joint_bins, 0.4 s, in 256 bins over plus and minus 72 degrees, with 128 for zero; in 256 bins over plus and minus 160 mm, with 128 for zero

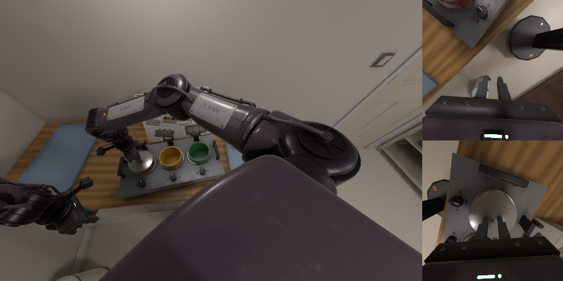R joints 86 -2 -117 48 -67 14 63, 583 -25 143, 0 0 -100, 98 -17 0, 20. L joints 100 45 -115 110 -71 1 -113, 438 195 217, 0 0 -100, -100 -7 0, 20. Torso joints 922. Base. Head -45 55. Camera 109 -49 762, 40 -41 -82, -71 -71 0

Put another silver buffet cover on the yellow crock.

130 129 129 131 127 128 129 55 128 128 128 128 128 128 128 46 128 128 128 128 128 128
